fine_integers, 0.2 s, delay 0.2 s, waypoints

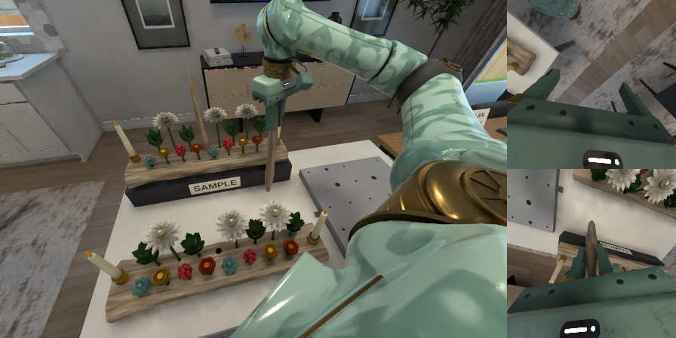R 394 -399 336, 0 -1 -100, 1 100 -1, 20. L 326 424 309, 0 0 -100, 0 100 0, 110. Base. Head -43 44. Camera 106 -56 604, 52 -49 -70, -68 -73 0
39351,-39867,33593,97,31394,-105,1981,32611,42351,30918,15,-31394,14,11000,0,0,0,-7534,7731

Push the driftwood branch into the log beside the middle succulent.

41132,-29198,33593,-61,31387,-21,1658,32606,42375,30898,13,-31418,11,11000,38,36,-4,-7520,7733
